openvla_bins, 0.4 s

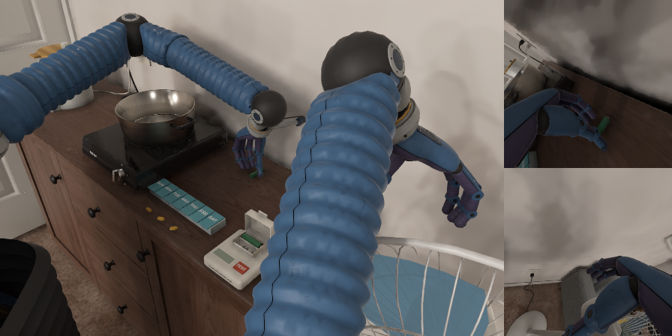R 217 62 563, 0 83 56, 100 -2 3, 116, tips 15 -27 139, 23 111 142, 6 111 142, -11 112 137. L 9 0 1104, 3 87 50, 50 41 -76, 40, tips 15 -14 144, 23 -69 142, 6 -70 142, -10 -70 137. Camera 644, 0 -83 -56

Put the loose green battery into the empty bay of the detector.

128 128 128 128 128 128 255 128 128 128 128 128 128 128 128 128 128 128 128 128 133 131 128 128 128 88 128 128 128 128 128 128 128 128 128 128 128 128
